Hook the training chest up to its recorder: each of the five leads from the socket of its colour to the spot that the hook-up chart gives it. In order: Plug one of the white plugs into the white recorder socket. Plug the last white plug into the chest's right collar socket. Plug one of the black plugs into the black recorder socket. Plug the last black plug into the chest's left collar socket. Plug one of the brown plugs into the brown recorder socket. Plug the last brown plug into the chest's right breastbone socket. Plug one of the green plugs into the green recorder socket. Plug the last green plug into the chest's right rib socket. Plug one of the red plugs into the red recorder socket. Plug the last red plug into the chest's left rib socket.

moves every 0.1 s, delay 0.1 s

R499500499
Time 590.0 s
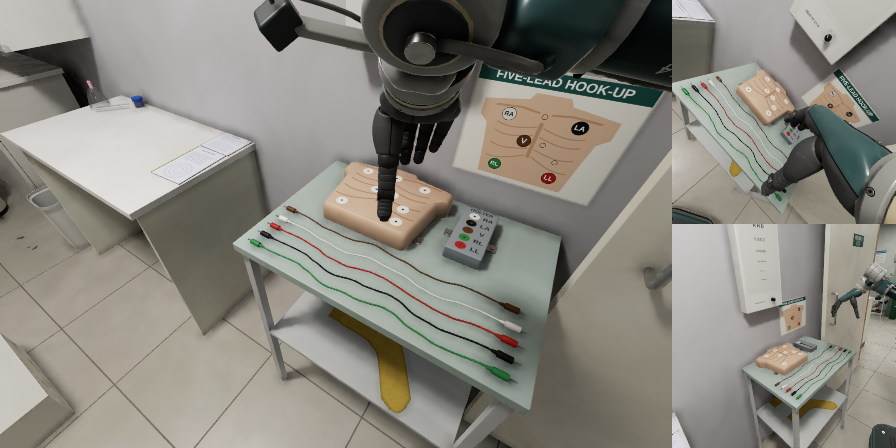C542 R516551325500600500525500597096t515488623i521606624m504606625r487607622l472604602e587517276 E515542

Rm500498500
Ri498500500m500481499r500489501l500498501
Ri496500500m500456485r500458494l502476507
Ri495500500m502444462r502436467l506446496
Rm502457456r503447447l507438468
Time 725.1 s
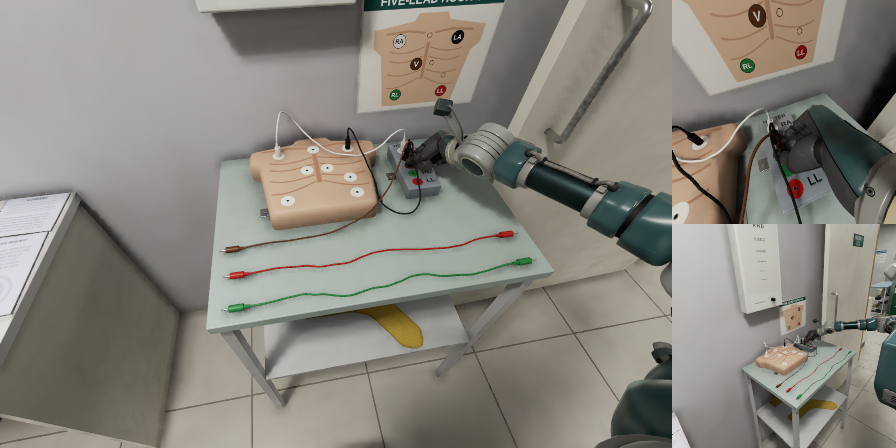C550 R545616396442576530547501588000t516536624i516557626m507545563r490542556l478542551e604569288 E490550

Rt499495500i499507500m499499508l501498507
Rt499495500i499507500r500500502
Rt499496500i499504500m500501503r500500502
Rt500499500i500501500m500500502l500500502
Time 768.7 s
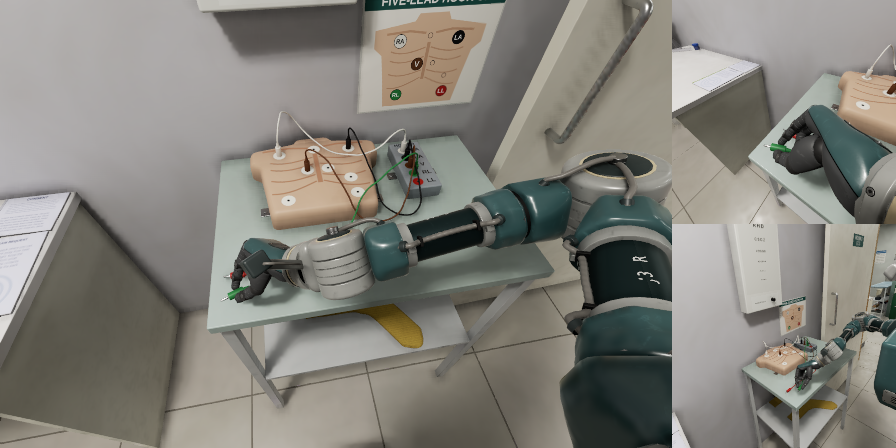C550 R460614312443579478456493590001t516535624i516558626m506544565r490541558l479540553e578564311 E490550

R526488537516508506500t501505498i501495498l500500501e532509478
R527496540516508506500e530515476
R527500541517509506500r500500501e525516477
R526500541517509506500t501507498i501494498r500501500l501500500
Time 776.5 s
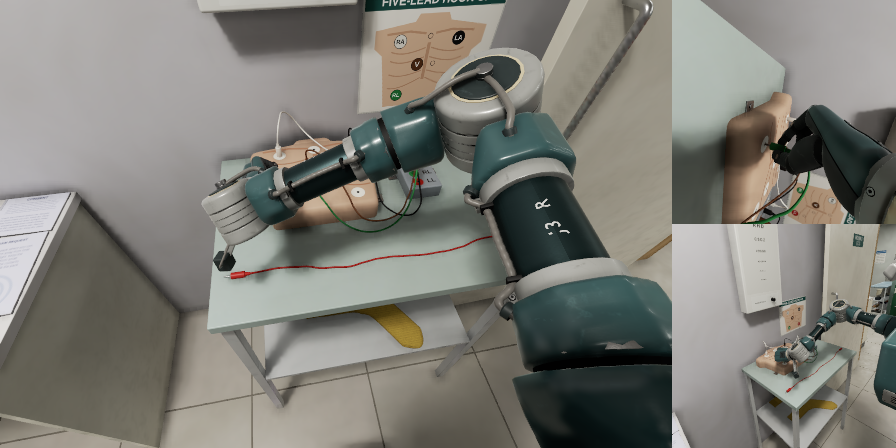C550 R474610363557560556428502570002t517534624i516556625m507544563r490543556l478542551e539543321 E490550

Rt502518494i503482493
Rt502520493i503481492
Ri503480491m500501499
hold
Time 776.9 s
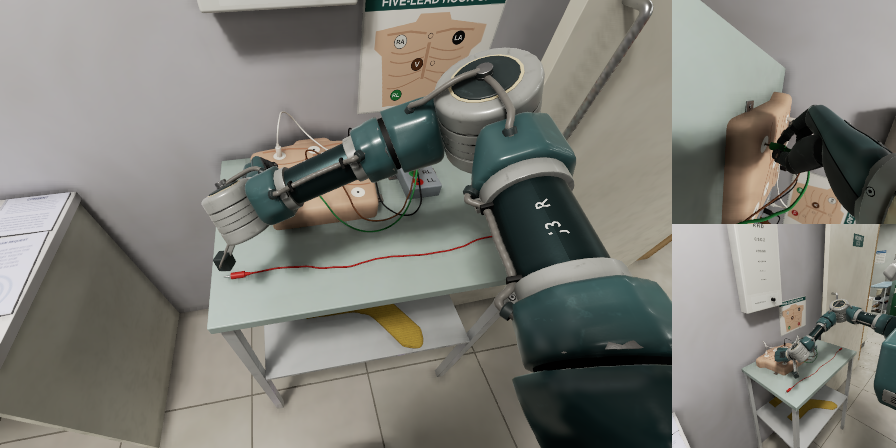C550 R474610363557560556428502570001t517535624i517557625m507544563r490543556l478542551e539543321 E490550

Rt502513496i503486495
Rt502516495i503484494
Rt502517494i503483493
R500501499t503526489i505474487m500499501l501500501
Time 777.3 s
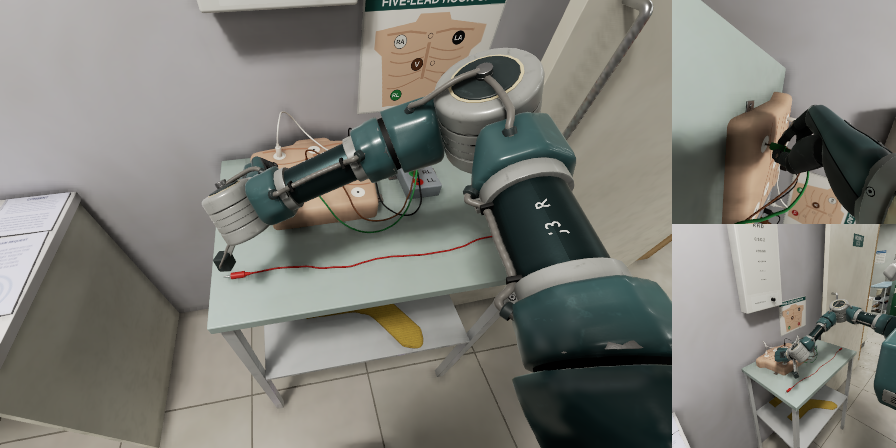C550 R474610363557560556428502570002t517534625i517557625m507545562r490543556l478542551e539543321 E490550

R500503499t504533484i507468482
R500505499t503530486i506470484
R501507498500502500500t504533484i507468481
R501509498500506500500i507467481
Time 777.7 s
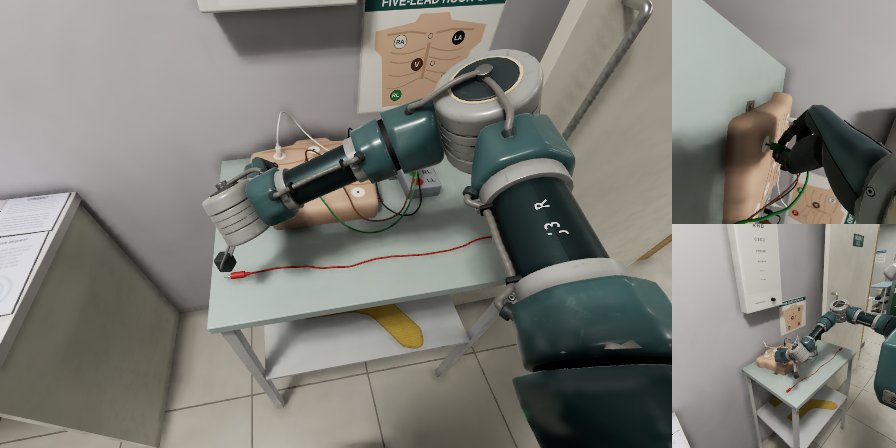C550 R474610363557560557428502570000t517535624i516556625m507544563r490543556l478542551e539543321 E490550

R500510498500510500500m500501499l500500499
R499509499499512500500i507468482
R499510500499514499500
R500511500499516499500
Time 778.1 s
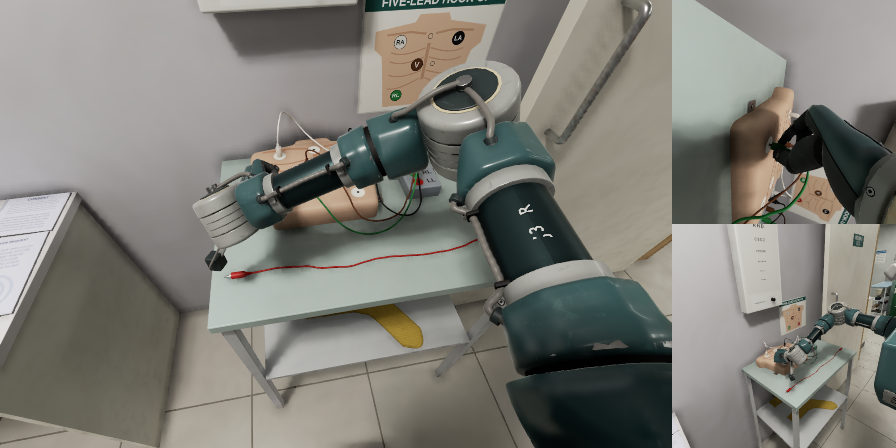C549 R474612363563560550437500578000t516535624i516556625m507545562r490543556l478542551e534546322 E490550

R500510500499516500500
R501509500498515500500t505533484
R502509500498512499500
R502508499499509499500e489506499
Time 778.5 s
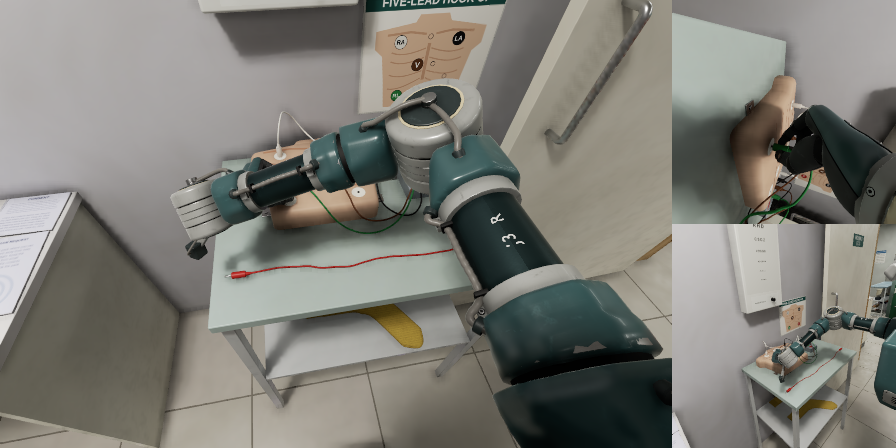C549 R474613363572560535456500590000t512536624i516557625m507545562r490543556l478542551e526550321 E490550

R503507498499506500500e494504499
Re499504500
hold
hold
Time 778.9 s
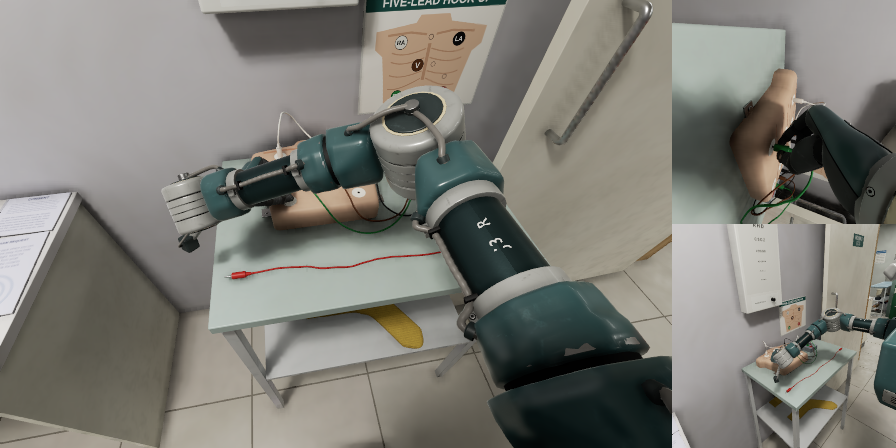C550 R474613363575560529464500593000t510536623i516557625m507545562r490543556l478542551e523552320 E490550

hold
Rt511533484
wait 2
R501502498t505517494i503483493
R499499499t499500500i500499500
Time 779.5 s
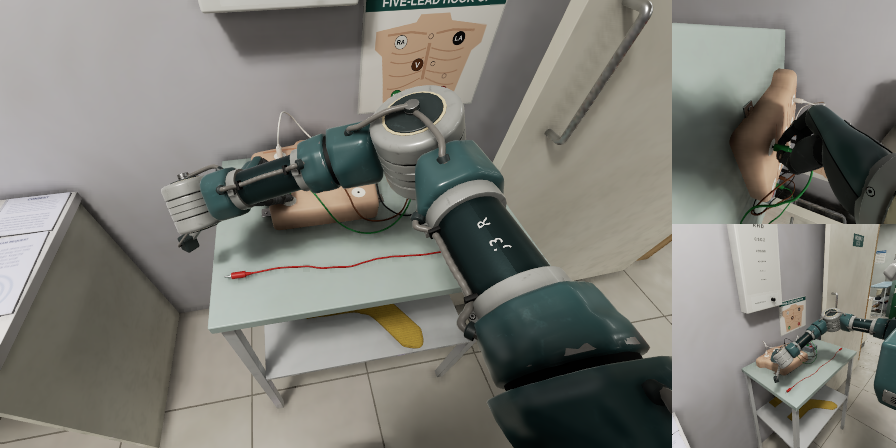C550 R474613363575560529464500593000t510536623i516557625m507545562r490543556l478542551e523551320 E490550

R499498499t499499500i500501500
Rt500499500i500502500
R500499499t500499499i500502499
Rt500498499i500502499
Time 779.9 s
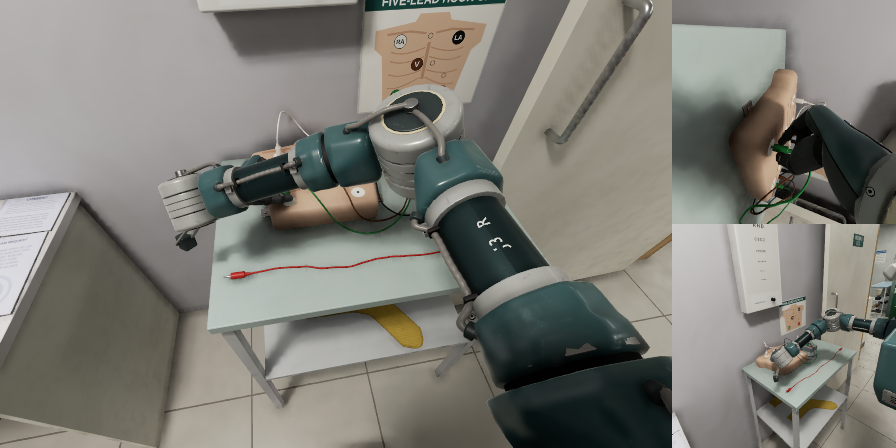C550 R473612363575560528464502593004t510534624i516559626m507545562r490543556l478542551e523551320 E490550

Rt502496500i499505500m500499504r500500503l500499503
Rt503497501i499504501m500500505r500499504
Rt504498501m499499508r500498507l501498506
Rm499499504l500499503
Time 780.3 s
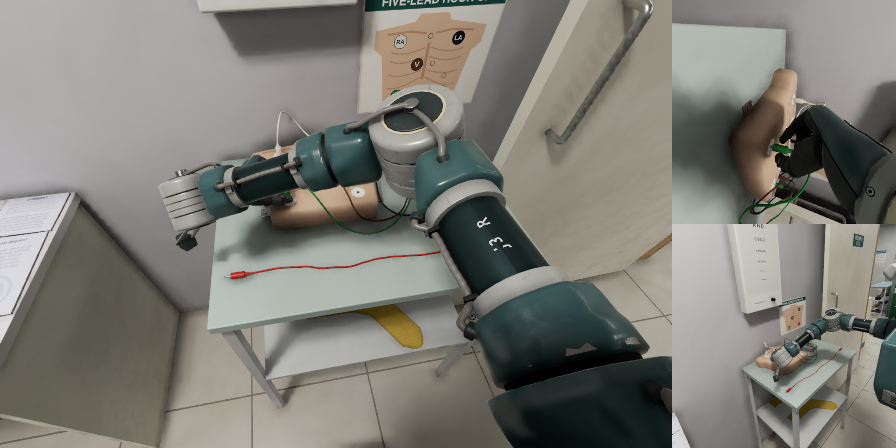C550 R473612363575560528464502593009t512530624i515563625m507545565r490542558l478541553e523551320 E490550

Rm499498505r500500504
Rm500499504r500500502l500500502
Rt501500500r500500502
hold
Rm500501502r500500502l500500502
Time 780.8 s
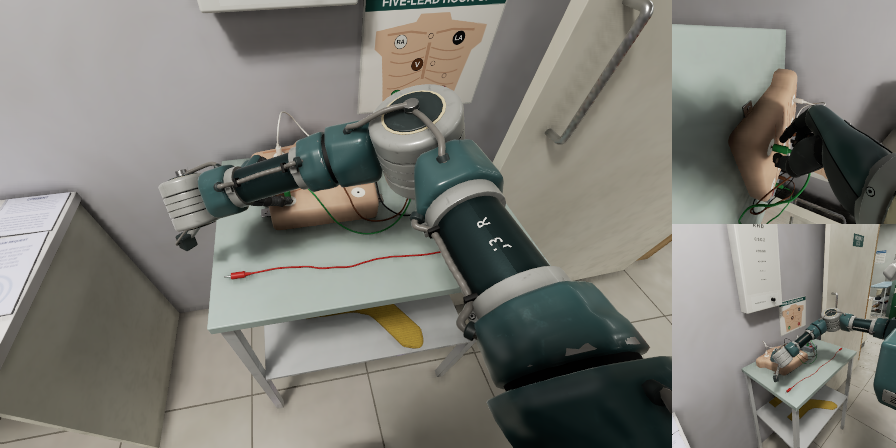C550 R473612363575560528464502593009t515530624i515564626m506543573r490541565l478540558e523551320 E490550

R501498499
R501497498l501500501
R502496498
R502497498r500499500l501499501
R501497499
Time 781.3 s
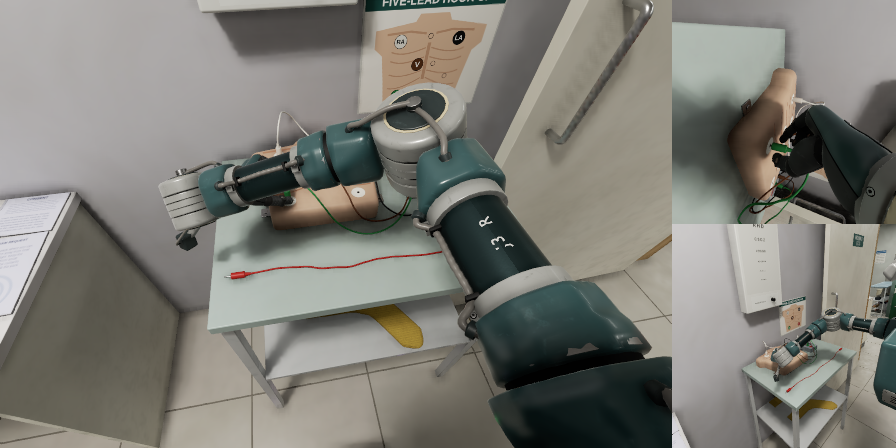C550 R474612363575560528464502593009t515530624i515564626m506544575r490541566l479540559e523551320 E490550

hold
hold
R500500499t500503500i500496500
Rt500505500i501494500
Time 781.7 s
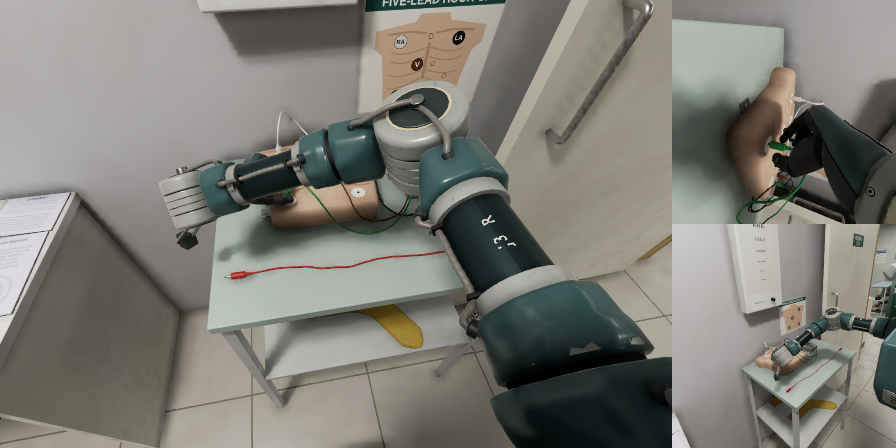C550 R474611363575560528464502593009t515530624i515564626m506544575r490540566l479539560e524550320 E490550

Ri501493500
Rt500505500i500498499
Rt500502500
Rt501512496i502485495m500500498r500500499l500501499
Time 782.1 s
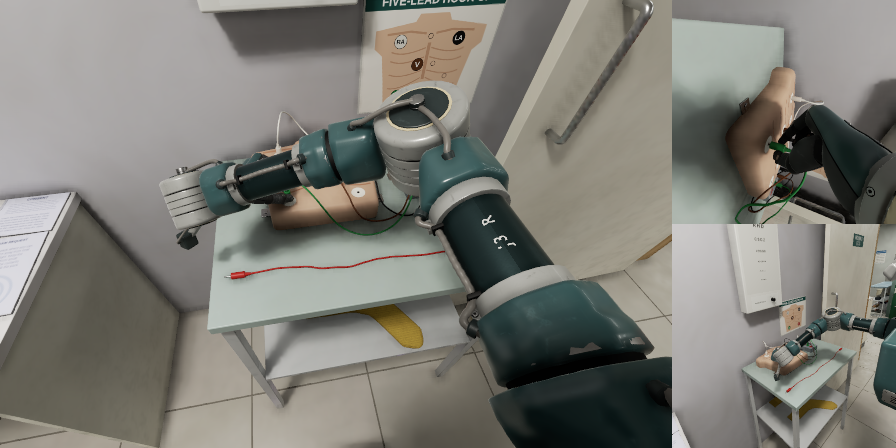C550 R474611363575560528464502593003t515534625i516560626m506544575r490540566l479539560e524550320 E490550

Rt503524490i505473489m500500497r500500497l500500497
Rt504533484i507465482l501500497
Rt504532484m500500497r500500497l501500497
Rt504532484i507466481m500500497r500500497l501501497
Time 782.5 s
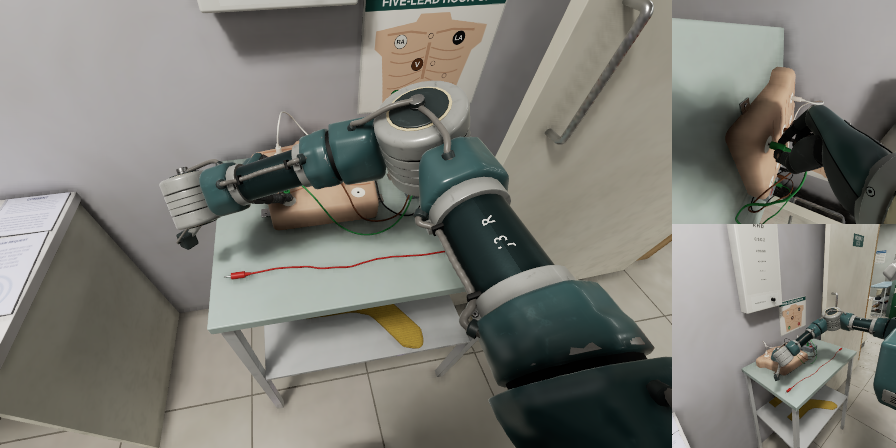C550 R474611363575560528464501593000t515536624i516557625m506544572r490540563l479539557e524550320 E490550

Rm500500497r500500497
Rm500500497r500500497l500500498
Rm500500497r500500497l500500498
hold
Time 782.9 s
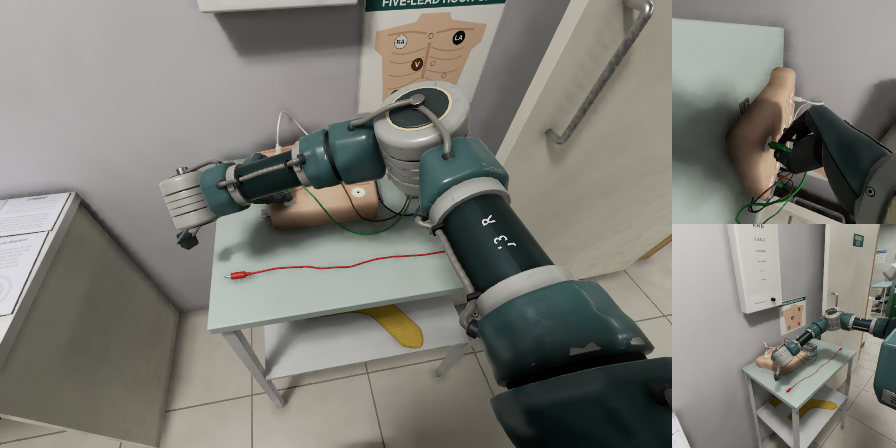C550 R474611363575560528464501593000t515536624i516557626m506544568r491540560l479540554e524550320 E490550

Rm500500497r500501498l500501498
hold
hold
Rm500500497r499501499l500501499
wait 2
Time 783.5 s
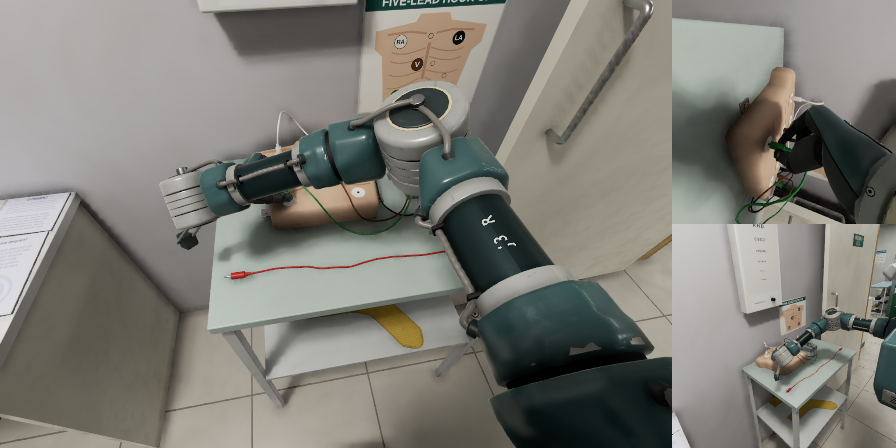C550 R474611363575560528464501593000t515536624i516557626m507544564r490541557l479541552e524550320 E490550

R500501499m500501499r500501499
R501502498
R501504497500498500500
R501505496500496500500
R502507496499493499500r500501499
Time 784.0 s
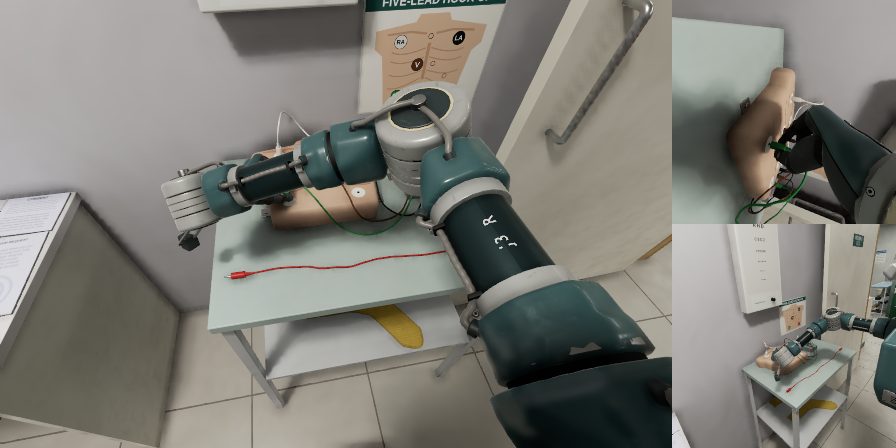C550 R474611363574560530462501593000t515537624i516558626m507545562r490542556l478541551e524550320 E490550

R502508495499489499500e511495501
R502508495499486500500e515495502
R503509495498485500500e518496502
R504507496498485500500e519495502
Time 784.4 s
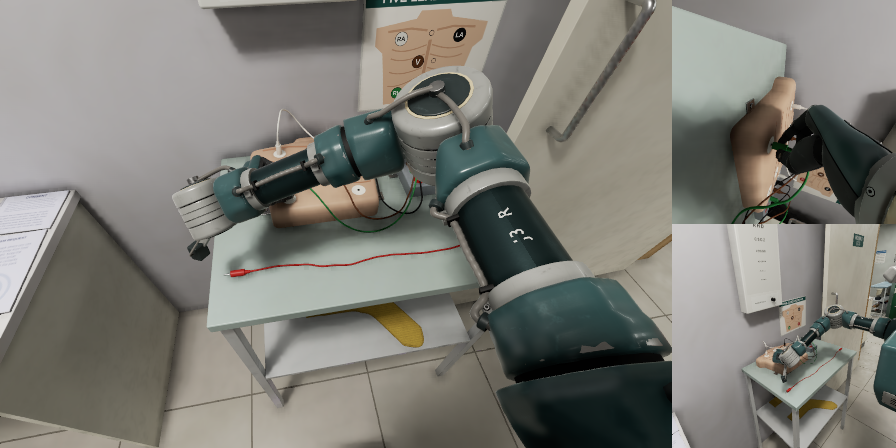C550 R474612363569560541448500585000t512537623i516558626m507545562r490543556l478541551e528548321 E490550

R504507495499485499500e519498501
R504506496499486499500t510530485e518498501
R503506496499489499500
R503506497498493500500
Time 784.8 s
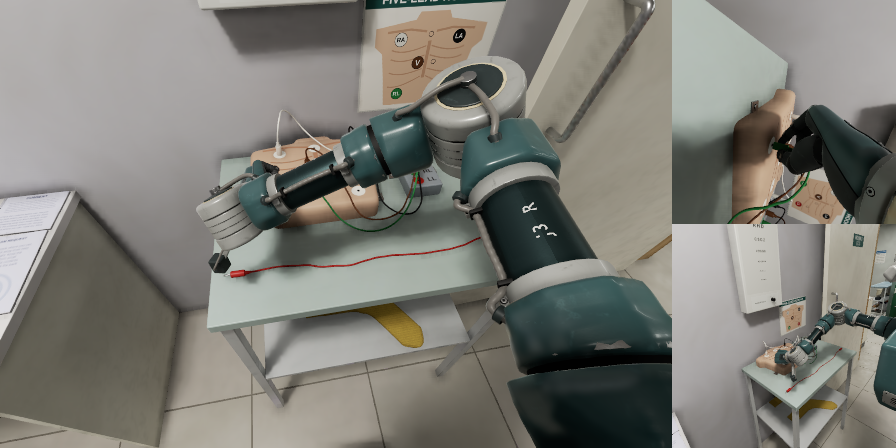C550 R474612362558559556431501572000t511537623i516558626m507545562r490543556l478541551e537545321 E490550

R502506498498496500500
R502506498t510530485
hold
hold
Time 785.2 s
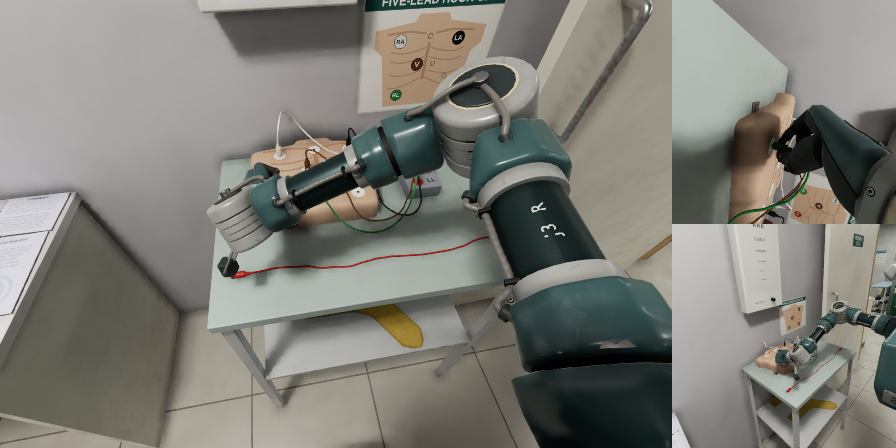C550 R474613363556560557428501569000t511537623i516558626m507545562r490543556l478541551e539545322 E490550

Rt511531485i507465481
hold
hold
R501502498t506516494i503481493
R500499499t499500500i500499500
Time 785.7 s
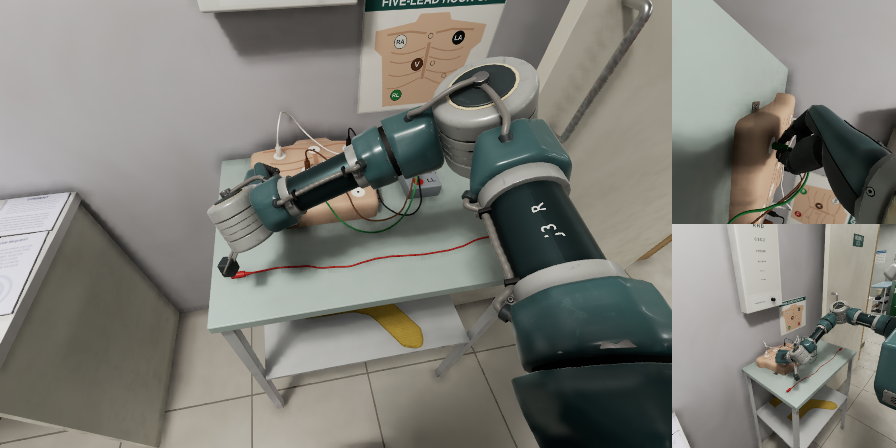C550 R474613363556560557428501569000t512537623i516558626m507545562r490543556l478541551e539545321 E490550

R500498499t499499500i500501500
Rt500499500i500501500
Rt500499499i500501499
Rt500498499i500502499
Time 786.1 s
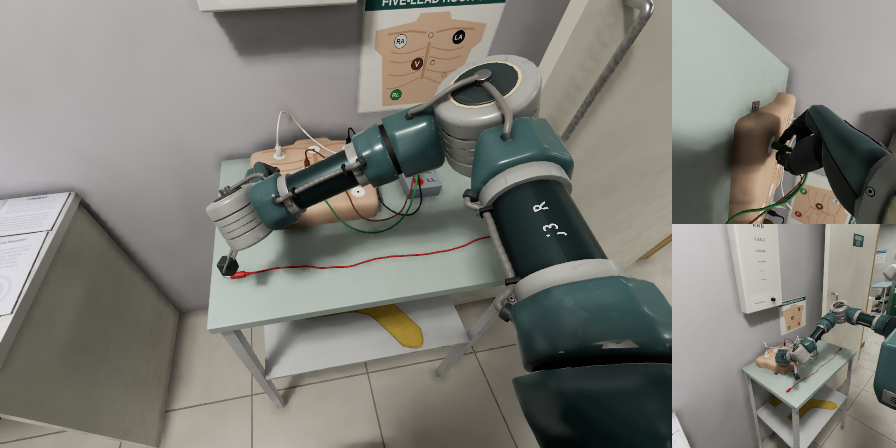C550 R474612362556561556428502570003t511535624i515561626m507545562r490543556l478541551e539544321 E490550

Rt501495500i499503499m500499504r500500503l500499502
Rt502496501r500499504l500498505
R499500499t503497501i500501500m500499508r500498507
Rm500500504
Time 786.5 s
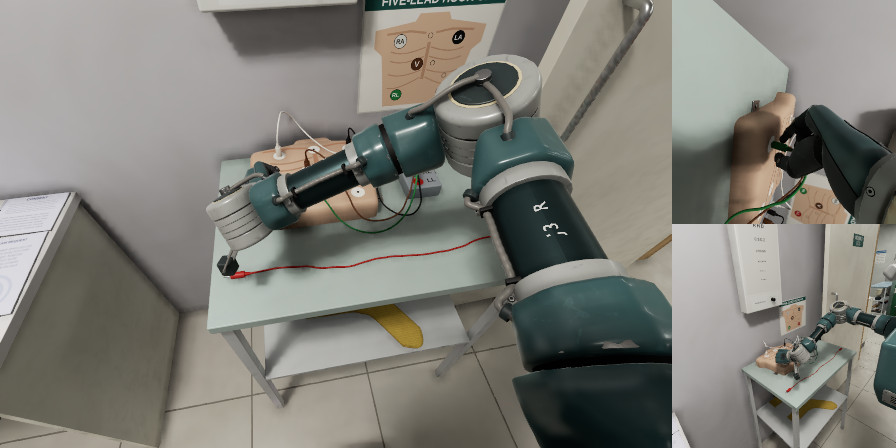C550 R474612362556560556428502570009t513531624i515564625m507544567r490541560l478540555e539544321 E490550

Rt502500501r500500504l500500502
Rm499500502r500500502
Rr500500502l501500502
hold
R499499499m500500502r500500502l500500502
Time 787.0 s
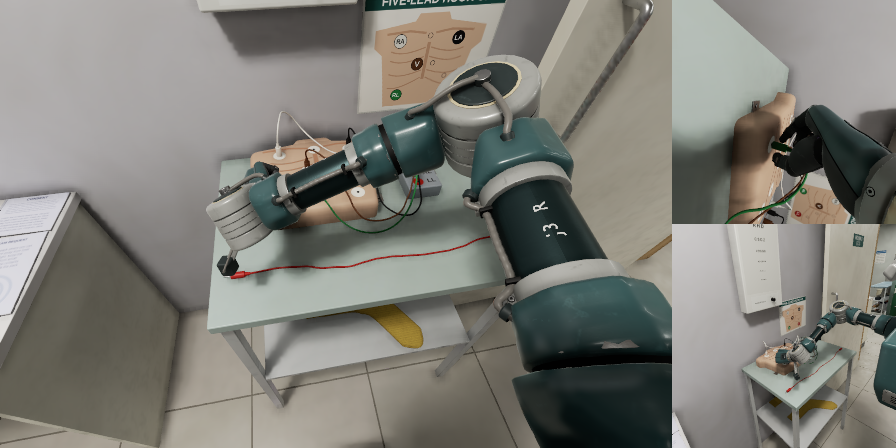C550 R474612362556560556428502570009t515530625i515564626m506544571r490541565l479539558e539544321 E490550

R499496499m500500502l500500502
R499493500m500500502
R500491500m500500502
R500491500m500500502
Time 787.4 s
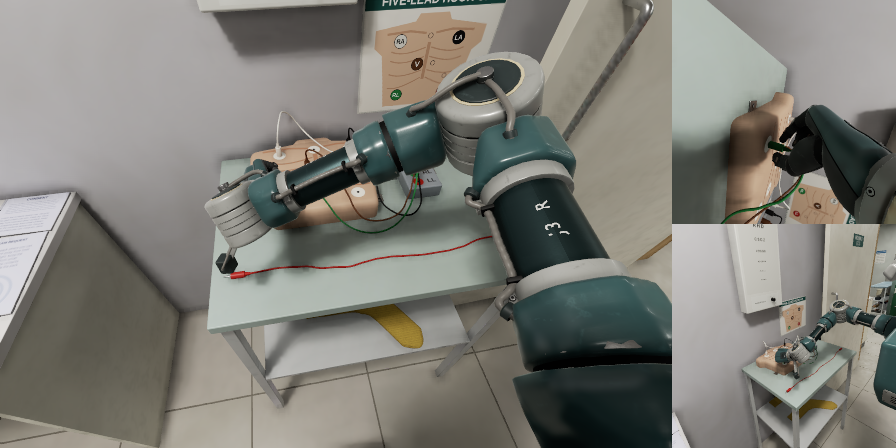C550 R474610362556560557428502570008t515530625i516564626m506544573r490541566l479539560e539544321 E490550

R500491500
R500492500
R500494500
hold
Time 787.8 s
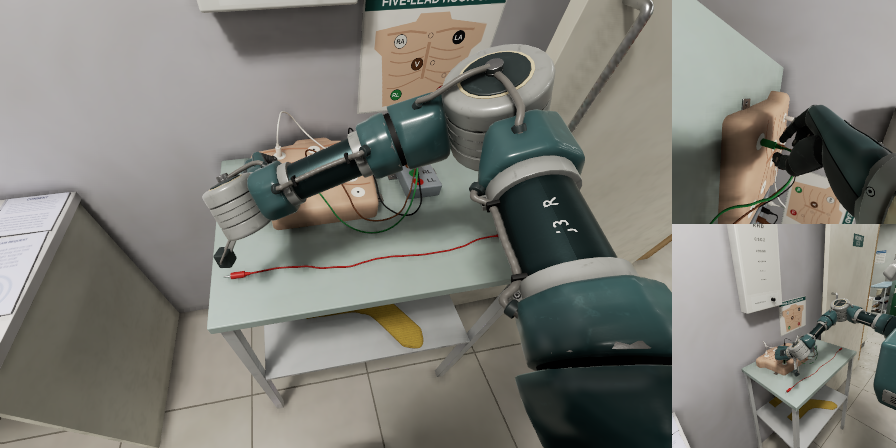C550 R475607363556560556428502570008t515530625i516564625m506543574r490541566l479539560e540542321 E490550

hold
Rt500503500i500497500
Rt500506500i500495500
Ri500495500
Rt500506500i500495500
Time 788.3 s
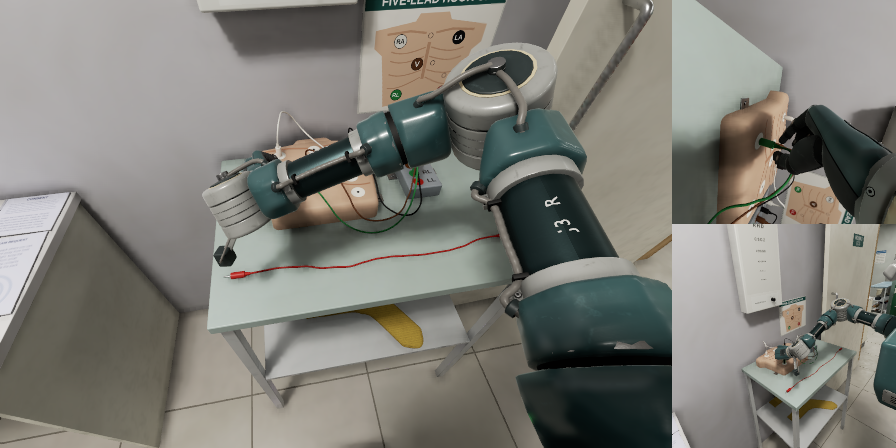C550 R475607363556560556428502570003t515534625i516561626m506544574r490541566l479539560e540541321 E490550

Rt500505500i501495500
Rt500505500i501494500
Ri501494500
Rt500504499i500497499
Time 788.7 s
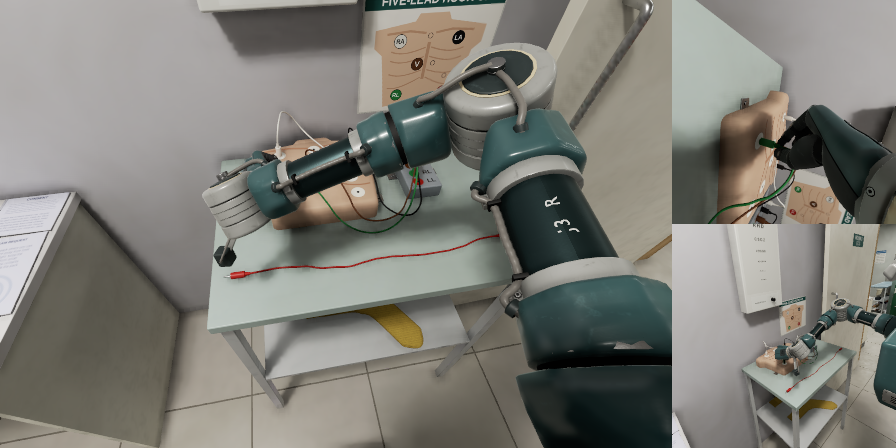C550 R475607363556560556428502570000t515538625i516556626m506544574r490541566l479539560e540542321 E490550

Rt501514496i502488496m500500498r500500499l500500499
Rt502524491i504478490m500500497r500500497l501500497
Rt503531487i505473487m500500497
Rt504532486i506472486m500500497r500500497
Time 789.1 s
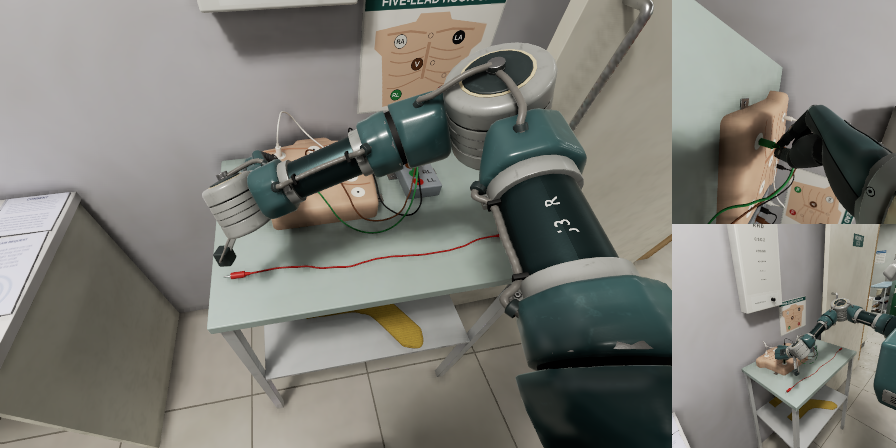C550 R475607363556560556428502570000t515540625i516554626m506544572r490541564l479539558e540541321 E490550

Ri506471485m500500497r500500497l501500497
Rt503527488i505474487m500500497
Rt502519493i503482493m500500497r500500497
Rt502516494i503485494m500500497r499500497l500500498
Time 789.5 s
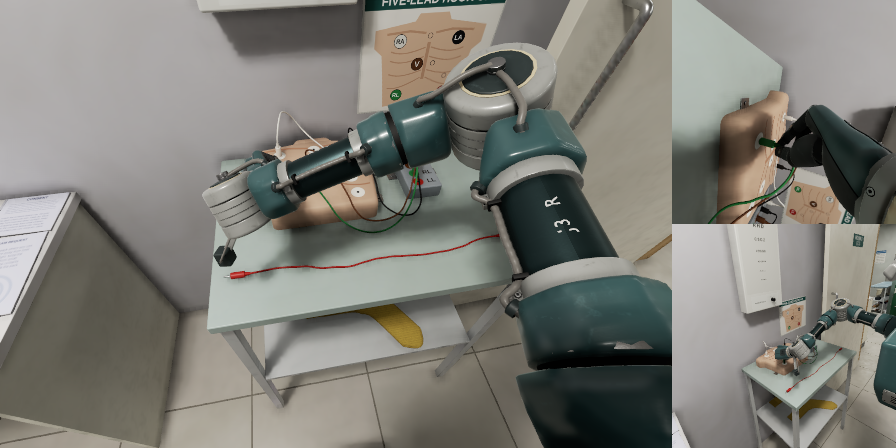C550 R475607363556560556428502570000t514541625i516554626m506544569r491541561l480539555e540541321 E490550

Ri503484494m500500497l500500498
Rm500500497r500501497l500500498
Rt502518493i503482493m500500497l500501498
R499502499t502520492i503479491m500501498r500501498
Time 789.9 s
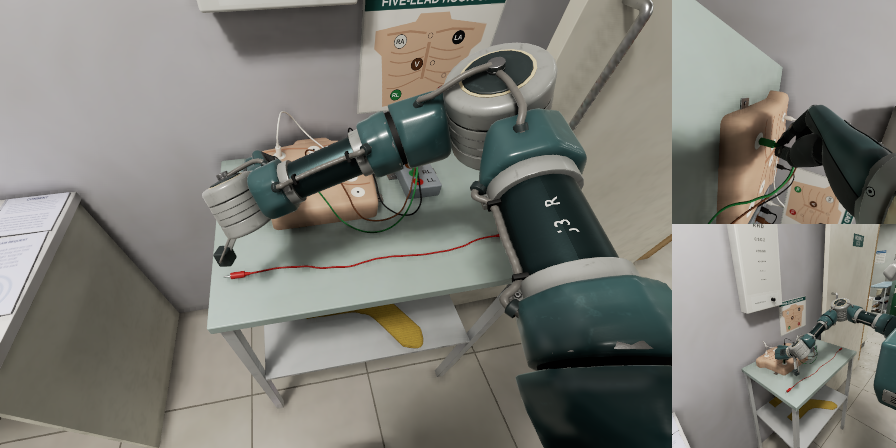C550 R475607363556560556428502570000t515541625i517555626m506544565r490541558l479540553e540541321 E490550

R499503498t502523491i502477490m500501498r499501499
R499506497t504524489i500475488r499501499l500501499
R500506497t506527488i504473487
R500507497t507529486i506471485r500501499
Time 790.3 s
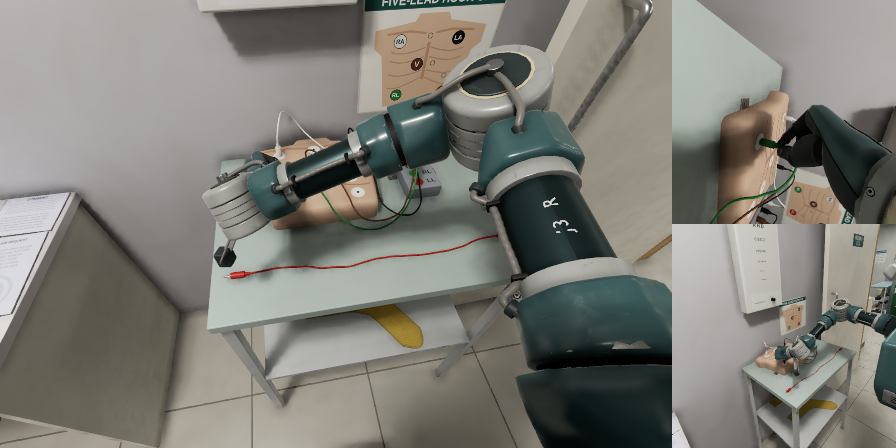C550 R474607363556560557428501570000t511543624i516553626m506545563r490542557l478541551e540542321 E490550

R501508497r500501499l500501500e497501500
R501510497
R501511496
R500512496t508527487
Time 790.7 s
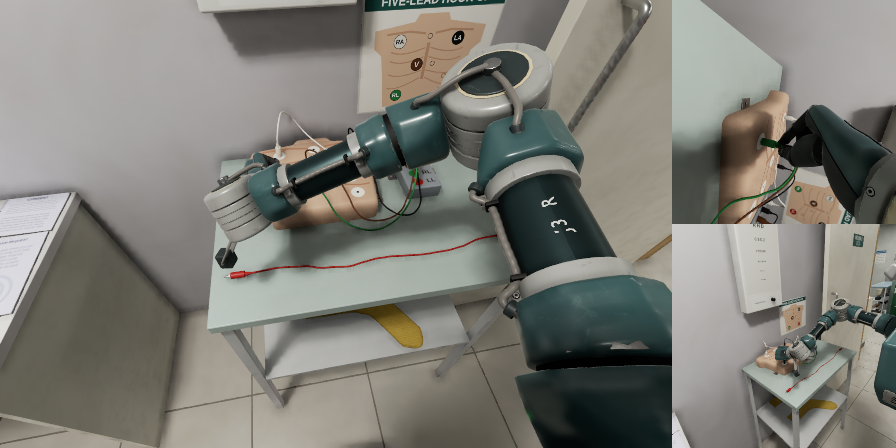C550 R475608364556560557428500570000t509546623i516553626m506545563r490543556l478542551e540542321 E490550

R500513496
R499513495t510521490
R499513494
R499513494
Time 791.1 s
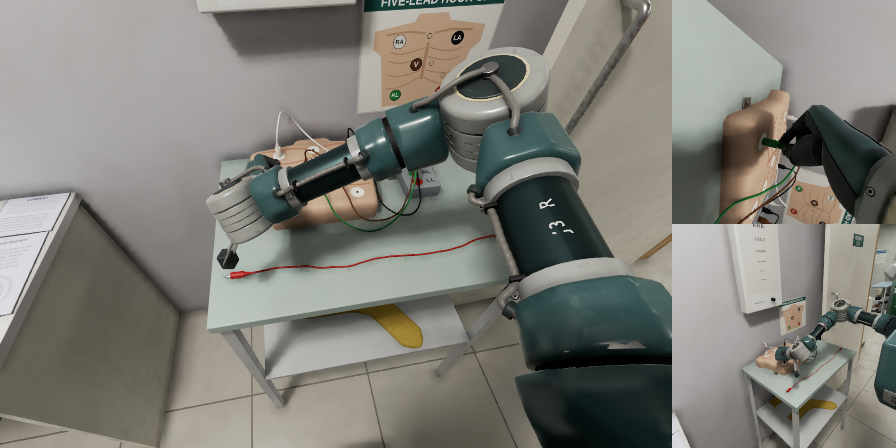C549 R475609364556559558429500570000t507550621i516552625m506545562r490543556l478542551e539543321 E490550

hold
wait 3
R499505496t510517492i505475488m500500501r500500501
R499499499t509503498i502489494m500498504r500499504l501498503
R499498499t508486502i500505499m500498509r500498509l501498506
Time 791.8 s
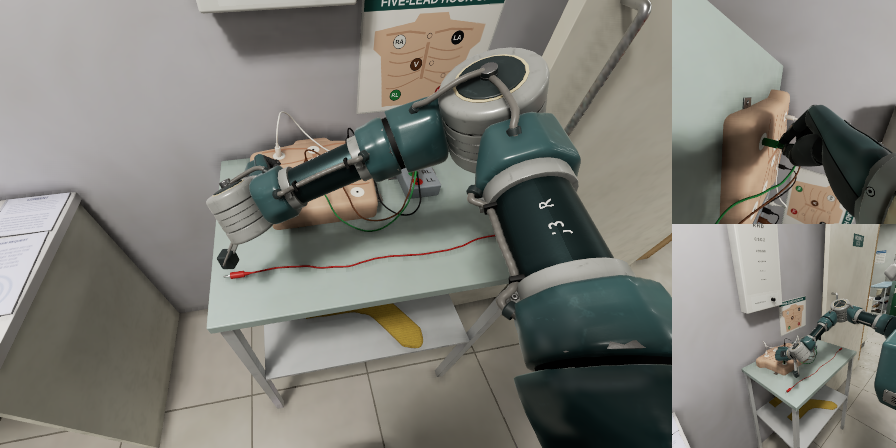C550 R475609364556560557428500570000t508550621i517552625m506545562r490543556l478542551e539543321 E490550

Rt507481503i498512500m500499506r500499506l501498507
Rt508480503i498514501m500500504
Rt505487502i499509501m500500502r500500502l500499503
Rt501496501m500500502
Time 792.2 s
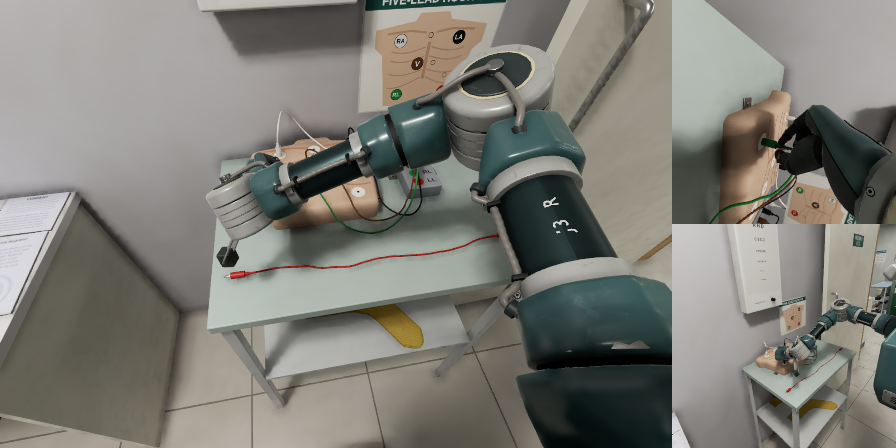C550 R475608364556561556428502570004t515533624i516560625m506544570r490541563l479540558e540542321 E490550

Rt499501500m500500502
Rm500500502r500499501
Ri499499500m500500502r500499501
Ri500499500m500500502
Rr500500501
hold
